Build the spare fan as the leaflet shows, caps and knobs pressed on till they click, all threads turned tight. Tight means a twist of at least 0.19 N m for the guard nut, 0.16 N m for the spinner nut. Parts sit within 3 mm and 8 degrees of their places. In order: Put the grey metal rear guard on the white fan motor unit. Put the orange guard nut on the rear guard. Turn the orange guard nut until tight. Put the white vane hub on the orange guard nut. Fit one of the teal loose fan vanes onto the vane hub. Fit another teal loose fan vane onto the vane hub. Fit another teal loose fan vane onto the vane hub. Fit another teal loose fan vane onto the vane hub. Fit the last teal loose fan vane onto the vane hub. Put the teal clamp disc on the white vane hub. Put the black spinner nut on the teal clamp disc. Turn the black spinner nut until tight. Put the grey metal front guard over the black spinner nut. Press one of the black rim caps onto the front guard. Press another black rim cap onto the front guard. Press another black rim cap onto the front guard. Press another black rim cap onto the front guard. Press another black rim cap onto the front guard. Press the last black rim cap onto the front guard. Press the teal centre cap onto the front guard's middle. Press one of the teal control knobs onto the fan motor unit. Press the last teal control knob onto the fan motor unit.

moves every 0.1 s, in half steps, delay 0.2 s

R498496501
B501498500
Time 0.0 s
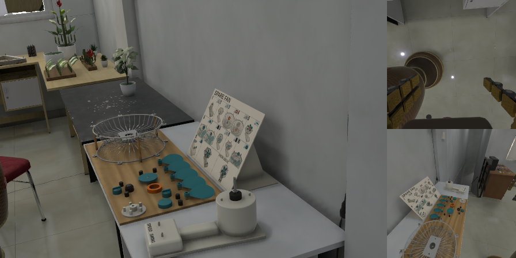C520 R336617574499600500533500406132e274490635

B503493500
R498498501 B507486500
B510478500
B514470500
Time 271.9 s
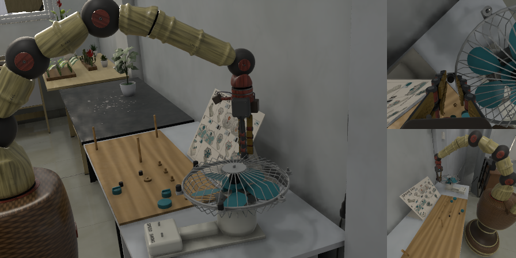C520 R531640581500600500471500404022e436527565

R475444509499506498500
R451448519500508500500
R420456534500510500500
R394464545500512500500
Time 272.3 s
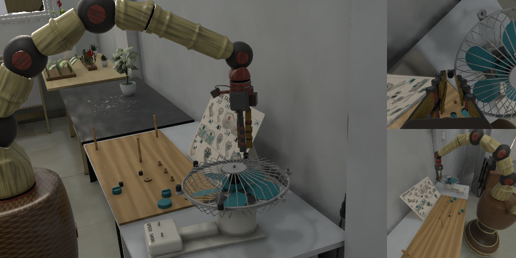C520 R528633582500600500469500405022e430520565

R373478552501514502500
R366490556501516502503
R364502555501516502500
R365508554501516502500
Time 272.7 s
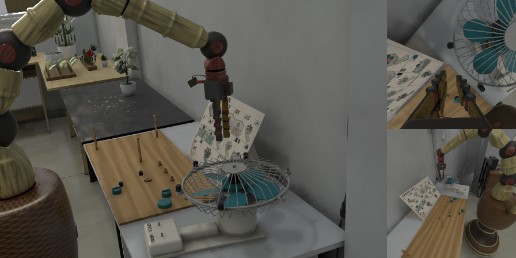C520 R506627591501600500460501408022e412508568

R367514554501516502500
R368520556501516504504
R367526554501516504500
R369530553501516502500
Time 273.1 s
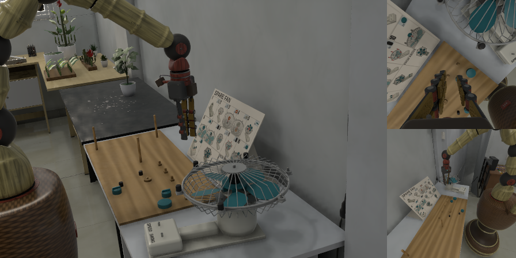C520 R483628601502600500452500413025e399502570

R369538551501516502500
R371542553501514502500
R375552550501514504500
R379560551502516501503
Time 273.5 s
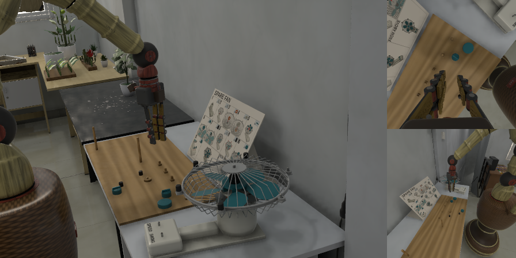C520 R453636614501600499441500419026e384498572

R386572547502516501500
R395580542502516501500
R419582532503514503500
R444578521502510501500
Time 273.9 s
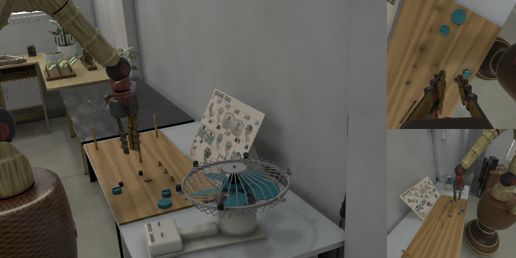C520 R432647623501600499434500425026e379499576

R468562511502508501500
R483546507
R494540502502504501500
R498542499
